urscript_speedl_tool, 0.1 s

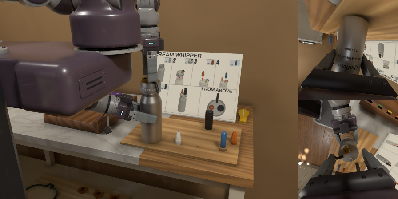R -4 194 805, 0 100 1, -17 -1 98, 84. L -3 340 806, 93 34 15, -17 0 99, 76. Base. Camera 447, -1 33 94, 100 2 0

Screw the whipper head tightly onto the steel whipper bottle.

speedl(in_tool([0.000, 0.000, 0.000, 0.02, -0.03, -2.05]), a=5) # right
rq_move(26) # right
speedl(in_tool([0.000, 0.000, 0.000, 0.00, 0.00, 0.00]), a=5) # left
rq_move(77) # left
set_base([0.000, 0.000, 0.00])
